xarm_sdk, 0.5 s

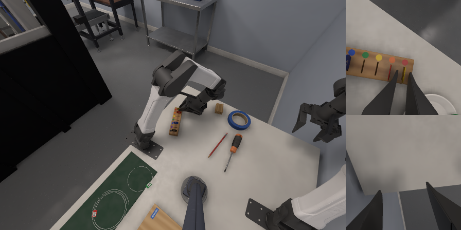R 397 -297 127, 2 1 -100, 1 100 1, 75. L 321 239 38, -16 45 -88, 94 34 0, 18. Camera -98 37 635, 49 29 -82, 51 -86 0
right.set_servo_cartesian([397.5, -297.4, 127.0, 179.4, 1.2, 179.3])
right.set_gripper_position(850)
left.set_servo_cartesian([320.8, 239.0, 38.4, -179.7, -28.4, 109.5])
left.set_gripper_position(209)

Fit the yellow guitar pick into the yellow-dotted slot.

left.set_servo_cartesian([320.7, 239.5, 37.8, -179.6, -28.5, 109.3])
left.set_gripper_position(0)
